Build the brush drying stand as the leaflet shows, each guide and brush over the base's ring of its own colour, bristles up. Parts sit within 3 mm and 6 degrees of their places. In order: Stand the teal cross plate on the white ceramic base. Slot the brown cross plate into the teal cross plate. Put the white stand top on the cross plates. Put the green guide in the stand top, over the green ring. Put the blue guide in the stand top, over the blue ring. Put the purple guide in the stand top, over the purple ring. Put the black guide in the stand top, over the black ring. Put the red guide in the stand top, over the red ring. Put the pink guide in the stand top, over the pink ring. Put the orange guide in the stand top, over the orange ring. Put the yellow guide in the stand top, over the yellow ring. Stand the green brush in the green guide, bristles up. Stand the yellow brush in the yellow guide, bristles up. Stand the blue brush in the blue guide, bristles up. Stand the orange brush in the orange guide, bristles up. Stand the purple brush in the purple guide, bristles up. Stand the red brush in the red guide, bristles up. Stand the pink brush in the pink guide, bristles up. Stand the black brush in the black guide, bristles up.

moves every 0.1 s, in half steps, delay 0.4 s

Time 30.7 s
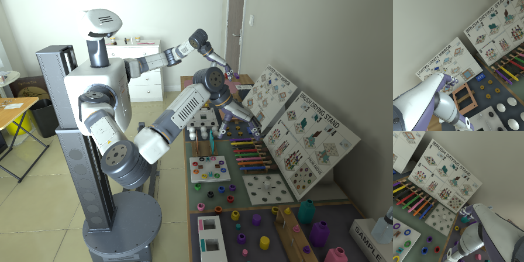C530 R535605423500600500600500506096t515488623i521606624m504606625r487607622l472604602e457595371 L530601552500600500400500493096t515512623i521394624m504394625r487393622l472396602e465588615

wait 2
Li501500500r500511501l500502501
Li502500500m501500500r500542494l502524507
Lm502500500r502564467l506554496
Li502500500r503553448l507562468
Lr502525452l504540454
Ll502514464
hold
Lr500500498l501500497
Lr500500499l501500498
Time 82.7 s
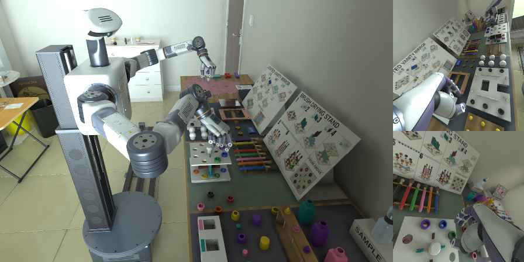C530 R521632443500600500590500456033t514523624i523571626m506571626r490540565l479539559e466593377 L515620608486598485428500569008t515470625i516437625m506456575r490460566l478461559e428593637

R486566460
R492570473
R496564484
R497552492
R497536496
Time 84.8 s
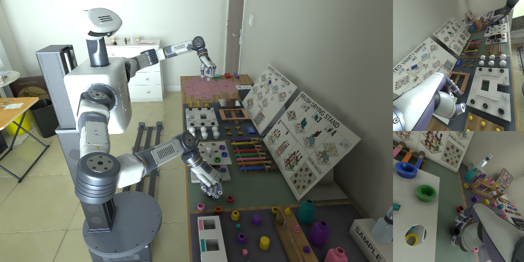C530 R513664417500600500590500456020t515527625i524561626m506562626r490540566l479539559e440599363 L515620608486598485428500569008t515470625i516437625m506456575r490460566l478461559e428593637

R500464500l501501498
R502434500t500505499r500501498l500501498
R500410500
R497396510
R495394525
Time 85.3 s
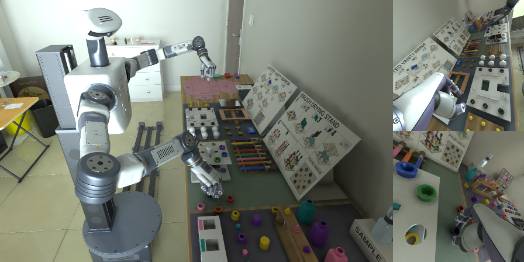C530 R513664417500600500590500456019t515528624i524562625m506563626r490540562l479539557e440598363 L515620608486598485428500569008t515470625i516437625m506456575r490460566l478461559e428593637

R495406549t500506498m500496498r500501499l500500499
R492428572t500507498i499497499
R489450592t501508498i499496499r499501498l500500498
R488472603e601494558
R487490609r500501498l500501499e605496570
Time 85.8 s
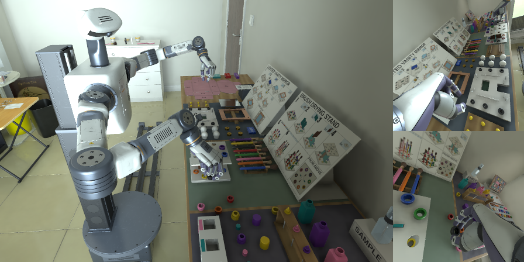C530 R513641419500600500590500456020t515528624i524562625m506563626r490541561l479540555e440594363 L515620608486598485428500569008t515470625i516437625m506456575r490460566l478461559e428593637

R488498613e604480578
R487506607e591462582 Le500502500
R488512601e577444584
R488526587e562448578 Le500496500
R492536568e546458566
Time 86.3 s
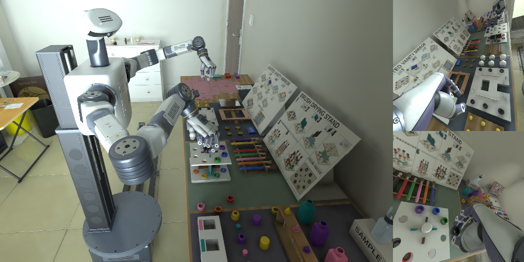C530 R510629443500600500590500456019t515528624i523561625m506563625r490542558l478541553e463593375 L515620608486598485428500570008t515470625i516437625m506456575r490460566l478461559e429594637

R494540545e529468550
R495542523e516482528
R499530510e508490513
R500516502e503496504
R500504500e498494502
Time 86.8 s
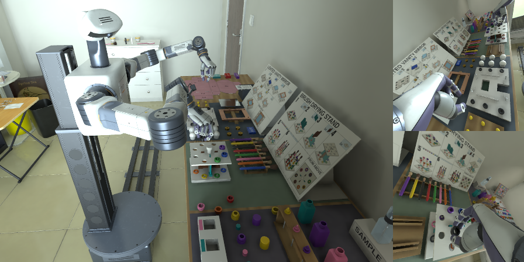C530 R507634467500600500590500456019t515528624i523561625m506563625r490542558l478541553e482581395 L515619608486598485428500569008t515470625i516437625m506456575r490460566l478461559e429594637

Re498496502
hold
hold
R500504500
R500508500
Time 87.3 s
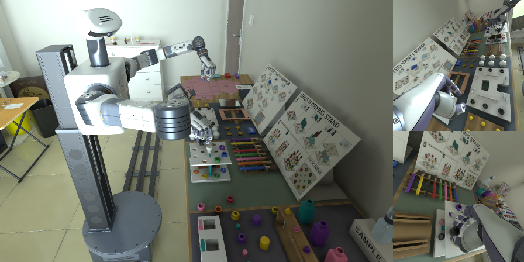C530 R507640470500600500590500456019t515528624i523561625m506563625r490542558l478541553e484578399 L515620608486598485428500569008t515470625i516437625m506456575r490460566l478461559e429594637

R500512500
R500510500
R500506500
hold
hold
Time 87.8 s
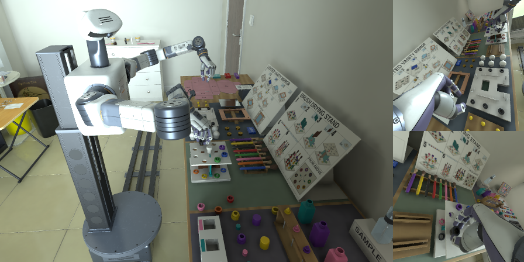C530 R507641470500600500590500456019t515528624i523561625m506563625r490542558l478541553e484578399 L515620608486598485428500569008t515470625i516437625m506456575r490460566l478461559e429594637

hold
R500502500t500504499i500498499m500498499
Rt501500500i500499500m500499500
R500502500t500498500i500502500m500502500
Rt500496500i500505500m500504500
R500498500t500494500i500510500m500509500r500500502l500500501
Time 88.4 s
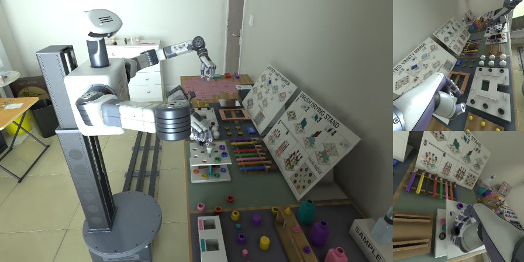C530 R507642470500600500590500456019t515528624i523561625m506563625r490542558l478541553e484579399 L515620608486598485428500569008t515470625i516437625m506456575r490460566l478461559e429594637

R500492500t500495500i500508500m500507500l500500503
R502472498t500499500r500497504l501498505
R505452489i500501500r500498504
R516446459r500499503l500499502
R528454427r500500502l500500502
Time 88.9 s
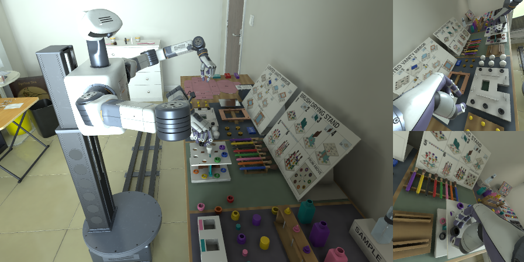C530 R507643470500600500590500456028t515524624i524566625m506567625r490542558l478541553e484579399 L515620608486598485428500569008t515470625i516437625m506456575r490460566l478461559e429594637

R537474406r500500502
R540492399
R542506397r500500502
R542512397l500499501
R542514399
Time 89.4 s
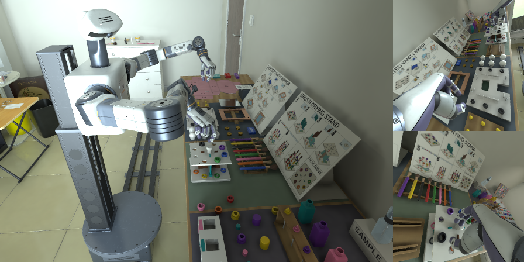C530 R510632462500600500590500456034t515523624i524571625m506571626r490540563l478540558e478575391 L515620608486598485428500569008t515470625i516437625m506456575r490460566l478461559e429594637

R540516399
R538526402
R537538408e454514474
R532552425e469514484
R524560444
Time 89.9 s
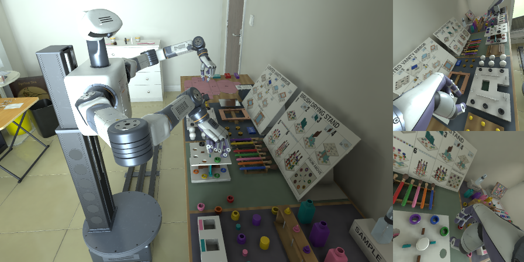C530 R521633436500600500590500456034t515523624i524571625m506571626r490540565l478539560e459580373 L515620608486598485428500569008t515470625i516437625m506456575r490460566l478461559e429594637

R515570462
R508572475
R504562487
R503546495
R502524500
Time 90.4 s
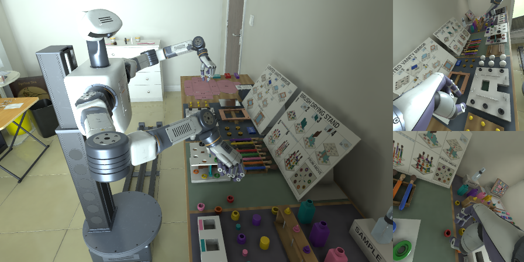C530 R530644414500600500590500456034t515523624i524571625m506571626r490540566l478539560e449585366 L515620608486598485428500569008t515470625i516437625m506456575r490460566l478461559e429594637

hold
hold
hold
hold
R500514500
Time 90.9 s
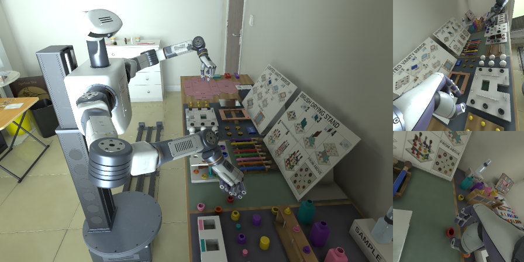C530 R531658411500600500590500456034t515523624i524571625m506571626r490540566l478539560e449589366 L515620608486598485428500569008t515470625i516437625m506456575r490460566l478461559e429594637

R502528500t500504500i500495500m500495500
R502532500
R500526500t500504500i500495500m500494500
R500516500t499504500i500494500m500494500
Ri500495500m500494500
R500502500t500503500i500494500m500494500
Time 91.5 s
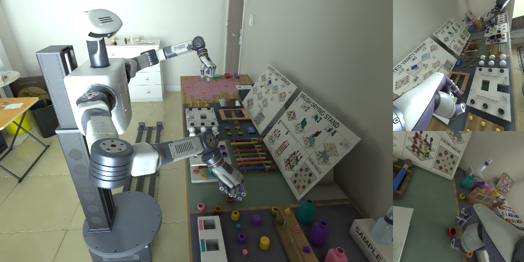C530 R531660411500600500590500456032t515523624i524570626m506571626r490540566l478539560e449590366 L515620608486598485428500569008t515470625i516437625m506456575r490460566l478461559e429594637

Rt500499500i500494500m500500499
Rt500504499i500498499m500498498
Rt501509498i499498499m500497498r500500498l501501498
Rt501508498i499500499r500500497
R500488500t501505499m500498500l501500497
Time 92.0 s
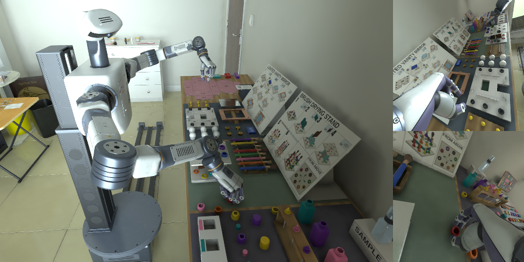C530 R531664411500600500590500456020t515527624i524562626m506563626r490540566l478539560e450591367 L515620608486598485428500569008t515470625i516437625m506456575r490460566l478461559e429594637

R500464500r500500497l500500498
R499434504i500497499m500497499l500500498
R494410511l500501498
R483402525r499501498e494470499
R474408542t500505499l500501498
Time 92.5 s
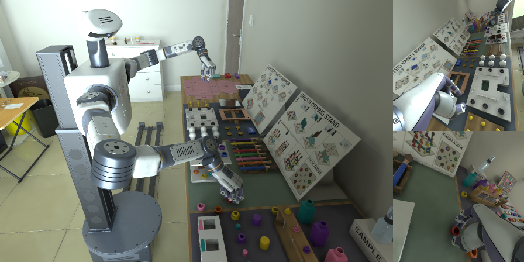C530 R531664411500600500590500456019t515528624i524562626m506563625r490540563l479540558e450591367 L515620608486598485428500569008t515470625i516437625m506456575r490460566l478461559e429594637

R464424560t500506499m500496499
R454444575t500507499i499497499r500501499
R448462586r500501498l500500499
R442476591l500500498
R442484591t501507498e556474540
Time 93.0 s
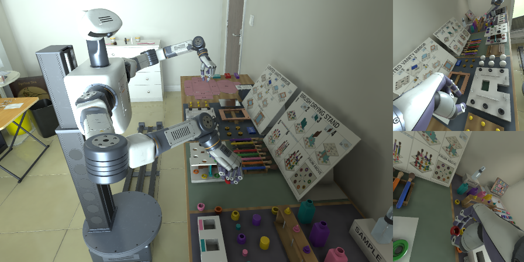C530 R528642416500600500590500456019t515528624i524562625m506562625r490541560l479540555e448585366 L515619608486598485428500569008t515470625i516437625m506456575r490460566l478461559e429594637

R445488593m500496498
R445492593
R446500587
R452514576
R462526560
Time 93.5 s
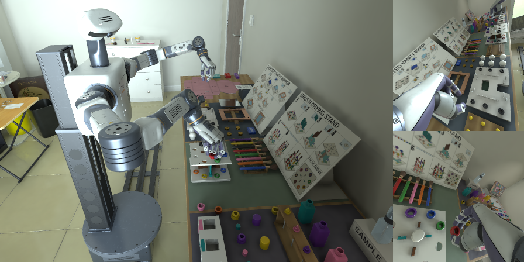C530 R514632437501600500590500456019t515528624i524562625m506562626r490542558l478541553e458580372 L515620608486598485428500569008t515470625i516437625m506456575r490460566l478461559e429594637

R474536542
R485540524
R495532509
hold
R500502500500500500500
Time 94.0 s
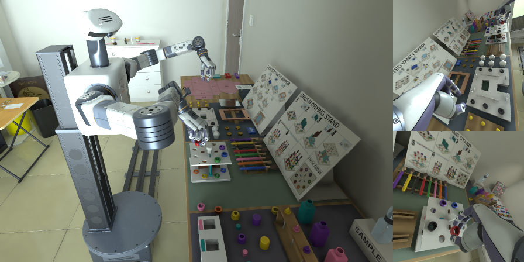C530 R501634458500600500590500456019t515528624i524562625m507562625r490542558l478541552e475577387 L515620608486598485428500569008t515470625i516437625m506456575r490460566l478461559e429594637

hold
hold
R500504500
R498510500
R498512500
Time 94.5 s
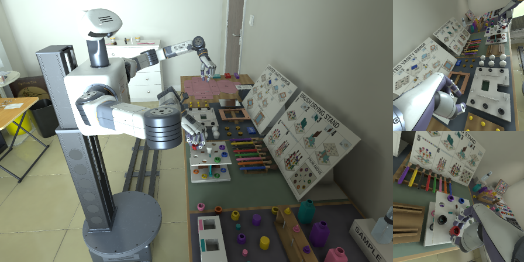C530 R499640461500600500590500456019t515528624i524562625m507562625r490542558l478541552e478580391 L515620608486598485428500570008t515470625i516437625m506456575r490460566l478461559e429594637

R500512500
R500508500
hold
hold
R500502500t500505499i500498500m500497499
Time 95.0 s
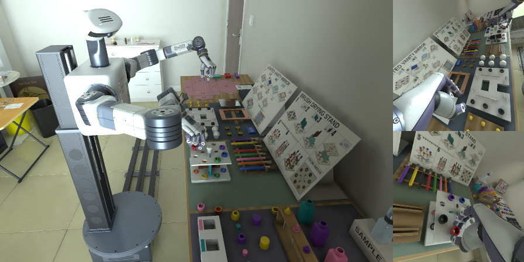C530 R499641462500600500590500456019t515528624i524562625m507562625r490542558l478541552e479580391 L515620608486598485428500569008t515470625i516437625m506456575r490460566l478461559e429594637

Rt500502500i500499500m500499500
R500502500t500499500i500501500m500501500
Rt500497500i500503500m500503500
R500498500t500495500i500506500m500505500
R500494498t500494500i500508500m500509500r500500502l500499503
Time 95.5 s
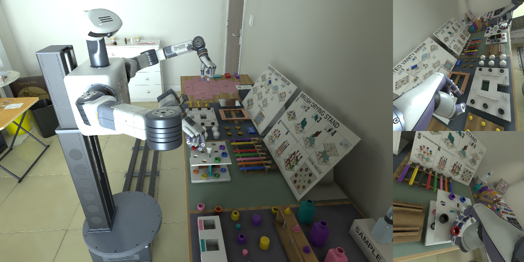C530 R499643462500600500590500456019t515528624i524562626m507562625r490542558l478541552e479581391 L515620608486598485428500569008t515470625i516437625m506456575r490460566l478461559e429594637

R500478488500498500500t500498500m500506500l500499504
R502466469500494500500r500499506l500499503e464480463
R505470437500484500500e422484420
R507482408500474500500r500499504l501500502
R507490392500470500500r500499503
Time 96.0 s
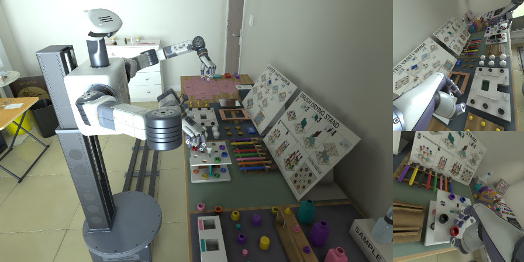C530 R499642461500600500590500456032t515522624i524569626m507569625r490542559l478540554e479581391 L515620608486598485428500569008t515470625i516437625m506456575r490460566l478461559e429594637

R508494388500470500500r500500502
R510498385500470500500l500500502
R510500385500472500500r500500501
R508508388500472498500
R508522390500468498500l501500501
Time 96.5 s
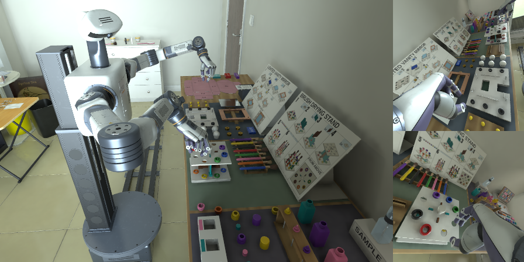C530 R501636441500600500596500474033t515523624i524571626m507571625r490540565l479540557e456581371 L515619608486598485428500569008t515470625i516437625m506456575r490460566l478461559e429594637

R507540406498468500500
R505554424498470500500
R505568449500472500500
R503574467500474500500
R502564484500480500500
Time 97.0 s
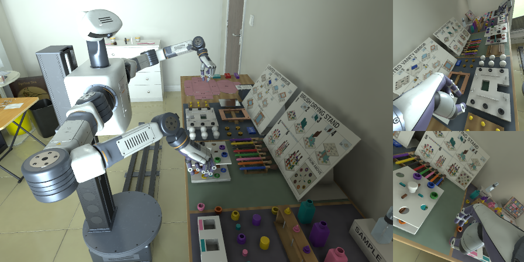C530 R503639412500600500600500500033t515523624i524571626m507571625r490540566l479539559e417592358 L515620608486598485428500569008t515470625i516437625m506456575r490460566l478461559e429594637

R501548494500488498500
R500526500500494498500
hold
R500500500
hold
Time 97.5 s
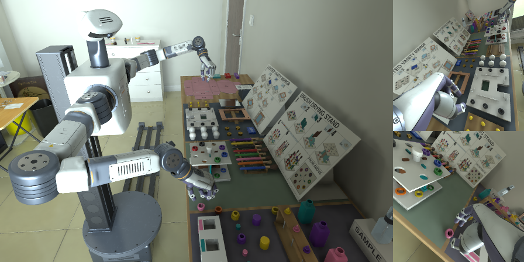C530 R504656402500600500598500522033t515523624i524571626m507571625r490540566l479539559e409593358 L515620608486598485428500569008t515470625i516437625m506456575r490460566l478461559e429594637

hold
R500514500
R500528500t500505500i500494500m500495500
R500532500
R502524500i500494500m500495500
R500514500t500504500i500494500m500495500
R500508500t500504500i500494500m500495500
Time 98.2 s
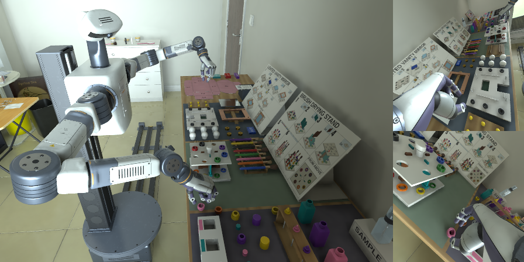C530 R504659402501600500597499524033t515523624i524571626m507571625r490540566l479539559e409593358 L515620608486598485428500569008t515470625i516437625m506456575r490460566l478461559e429594637

Rt500501500i500494500m500494500
Rt500502499i499498499m500499499
Rt501508498i499498499m499498499r500500497l500500498
Rt501510498
Ri499497499m500497499r500500497l500500497
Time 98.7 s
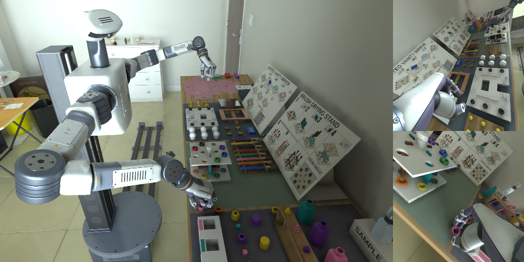C530 R504664402501600500597499524020t515528625i524563626m507564626r490540566l479539559e411593358 L515620608486598485428500569008t515470625i516437625m506456575r490460566l478461559e429594637

R500486500r500500497
R500462502500498502500r500500497l501500498
R504434516r500500497l501501498e494506501
R509414537500496500500
R515410561500494500500i500496499r500501497l500500498
